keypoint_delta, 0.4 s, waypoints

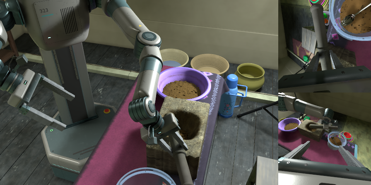R -267 620 668, 74 68 -1, -2 1 -100, 128. L 106 844 678, 49 87 6, -86 50 -8, 44. Camera 1036, -3 64 77, 100 5 0

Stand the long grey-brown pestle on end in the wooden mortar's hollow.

R500499501500501500500500500 L490388568472482392460503381
